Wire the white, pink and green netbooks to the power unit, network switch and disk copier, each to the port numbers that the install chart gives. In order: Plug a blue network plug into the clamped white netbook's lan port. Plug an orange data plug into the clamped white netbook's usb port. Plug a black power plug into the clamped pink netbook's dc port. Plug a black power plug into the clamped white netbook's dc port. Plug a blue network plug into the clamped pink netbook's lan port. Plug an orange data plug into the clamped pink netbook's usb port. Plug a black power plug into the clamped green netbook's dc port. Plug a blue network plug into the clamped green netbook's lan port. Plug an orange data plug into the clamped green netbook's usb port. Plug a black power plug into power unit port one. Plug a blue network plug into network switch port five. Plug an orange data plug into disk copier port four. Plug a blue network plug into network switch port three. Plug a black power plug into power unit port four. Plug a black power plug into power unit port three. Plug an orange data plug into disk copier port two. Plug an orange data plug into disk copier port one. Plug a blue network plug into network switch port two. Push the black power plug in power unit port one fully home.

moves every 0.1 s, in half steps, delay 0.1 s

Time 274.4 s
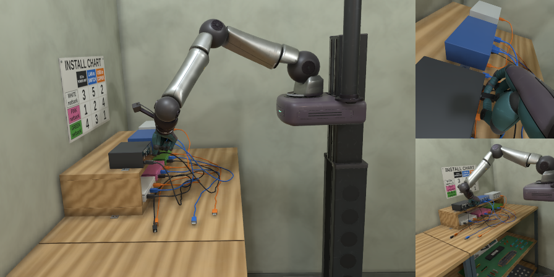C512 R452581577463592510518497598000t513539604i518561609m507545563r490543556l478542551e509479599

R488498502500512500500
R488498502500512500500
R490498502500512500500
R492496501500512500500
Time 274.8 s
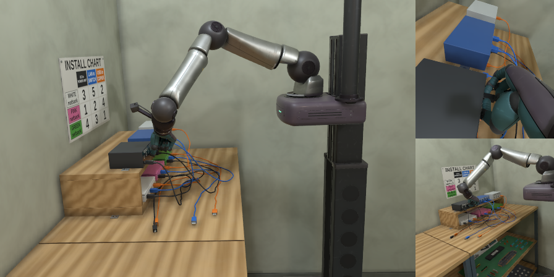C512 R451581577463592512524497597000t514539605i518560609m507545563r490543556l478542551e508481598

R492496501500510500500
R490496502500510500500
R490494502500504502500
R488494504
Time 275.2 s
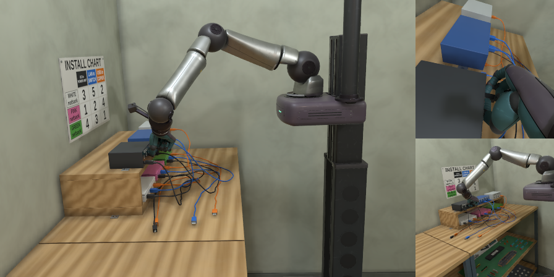C512 R451581577464592515530496595000t514539604i518561609m507545563r490543556l478542551e507483596

R488494504498498502500
R487494506498496502500
hold
R485492506500496500500t510524484i509467470
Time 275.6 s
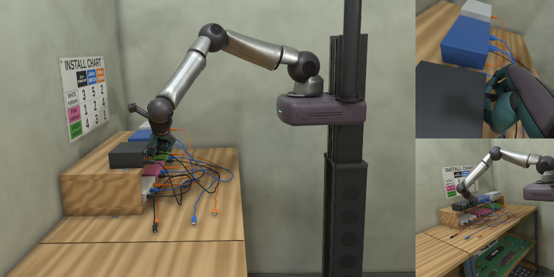C512 R451581577464592514529497596000t514539604i518561609m507545563r490543556l478542551e507483597

R485492506500496500500
Rt508525480i508468473
R485492506
R485492506500498502500
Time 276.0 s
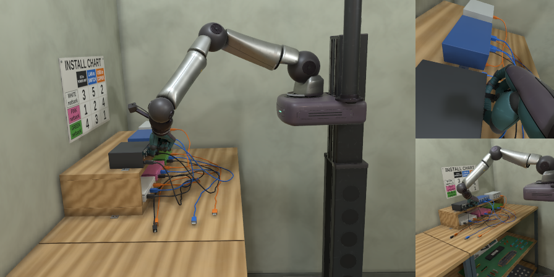C512 R450581577464592513527497596000t514539605i518561609m507545563r490543556l478542551e508482597

hold
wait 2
R494496503t505514491i504480489
R500498502500500500500t500499500i500499500
R502498502t500498500i500502500
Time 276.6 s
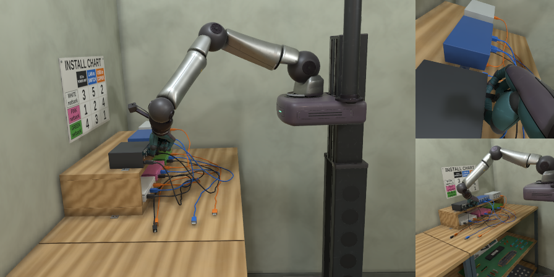C512 R450581577464592513526496596000t513540605i518561610m507545563r490543556l478542551e508482597

R502496502t500496500i499505500
R504486501t501490502i499507499m500499503r500499502l500499501
R510474500t503490502i499505498m500499506r501497503l501497503
R519462495500498500500t504493502i500501498r500498506l501498505
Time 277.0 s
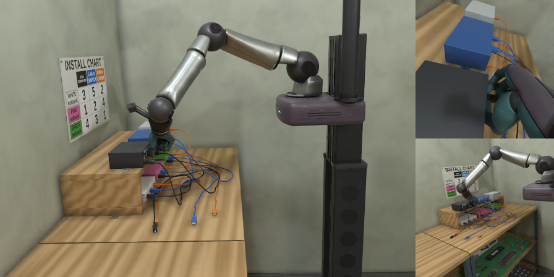C512 R450581577464592513526496596005t512535605i517566610m507545563r490543556l478541551e508482597

R528454487500494500500t505496500i500498499m499500506r500499504l501499503
R546448473500488500500t503499500m499500506l500500502
R563444460500482500500r500500502l500500502
R573444446498472500500t500501500m500500502
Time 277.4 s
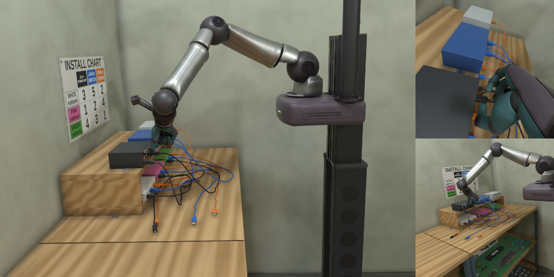C512 R454574575463592512523496597012t517527606i517566608m506544571r490540561l479539555e510475598

R571448438498466500500m500500501r500500502
R555464437498458500500m500500501r500500502l501500502
R537478440500456498500r500500502
R520494444500454498500r500500502
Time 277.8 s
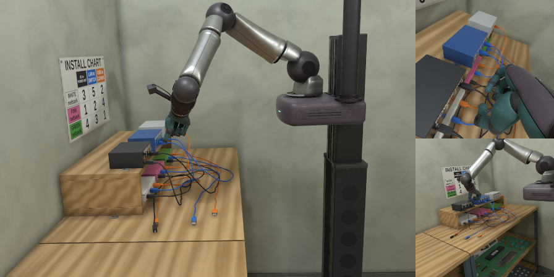C512 R465565565461592505505497600012t517528606i517566608m506544573r490540564l479539558e516465597

R510500448500452498500l500500501
R505506451498452500500
R503506451498452500500
R503508451498452500500
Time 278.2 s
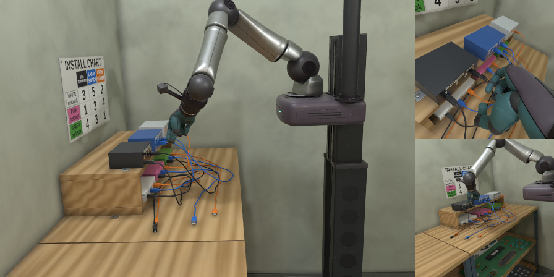C512 R467565555463593494478497597011t517528606i517566608m506544574r490540566l479539559e518463595

R503508451498452500500
R501510451498452500500
R501508451498454500500
R500508449498454500500e495506507
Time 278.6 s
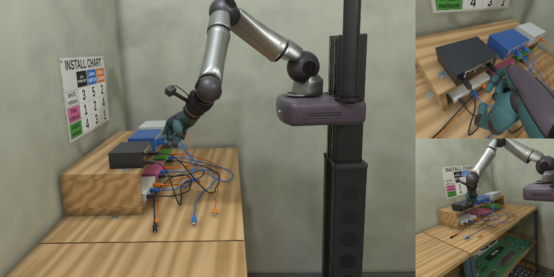C512 R467567546466592483452498588011t517528606i517566608m506544574r490540566l479539559e518462595

R500508449498452500500
R501510451498452500500
R499510452498452500500
R499510452498452500500
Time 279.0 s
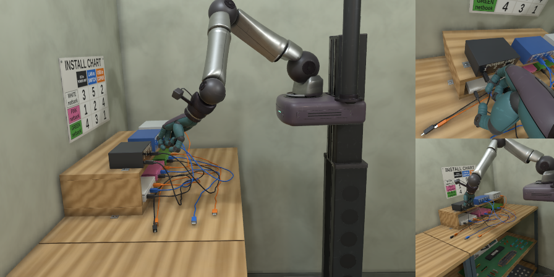C512 R467569537472592474430499571011t517528606i517566608m506544574r490540566l479539559e518463596

R499510452498452500500
R499514452498452500500
R497518454498454500500
R495524454498454500500
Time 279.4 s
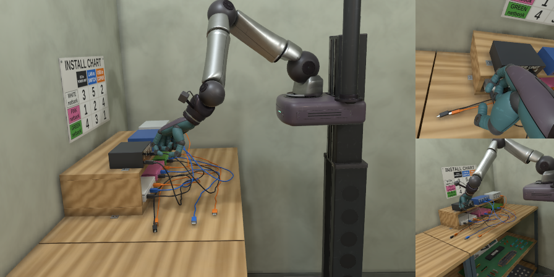C512 R467571528480592467413499549011t517528606i517566608m506544574r490540566l479539559e517464597

R491528455498454500500
R489538457498452500500
R486550460498452500500
R479570467498452500500
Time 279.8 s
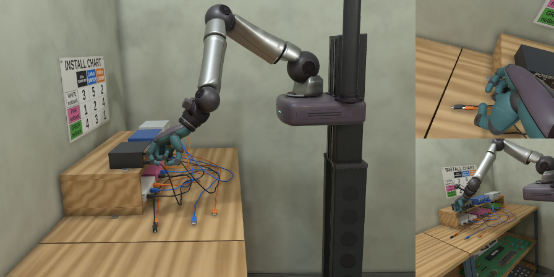C512 R466576520490592462403500524011t517528606i517566608m506544574r490540566l479539559e514468597

R473588472498456500500e459588508
R469606483498460500500
R468610491498466500500
R471602496498472500500
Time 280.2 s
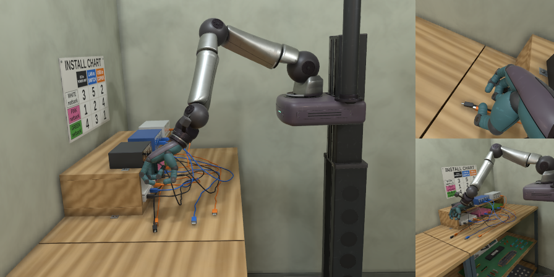C512 R462589514501592461400500497011t517528606i517566608m506544574r490540566l479539559e508481598

R477586497498478500500
R482564501498486500500
R488544502498490500500
R494524503
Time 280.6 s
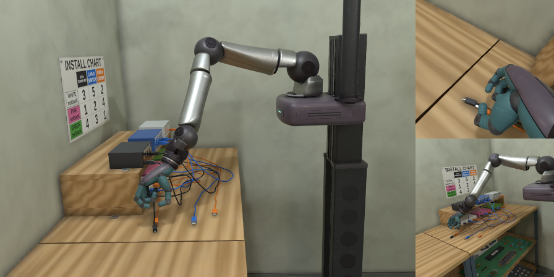C512 R458605513507592461402500482011t517528606i517566608m506544574r490540566l479539559e504495598

hold
hold
hold
R508498501498500498500t499493500i499506500
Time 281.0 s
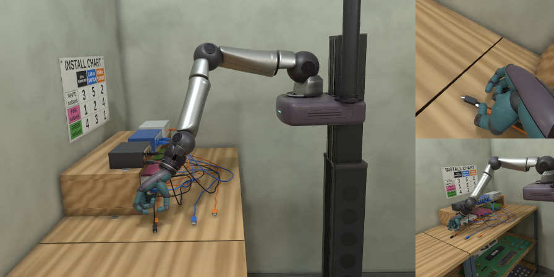C512 R457608513508591460402500480011t517528606i517566608m506544574r490540566l479539559e503499598

R514496498497500494500t498484506i498517507
R522496499497500492500t498481514i497523517
R524494498497502492500t500482517i499515515
R526496498497502492500t502489511i500506508
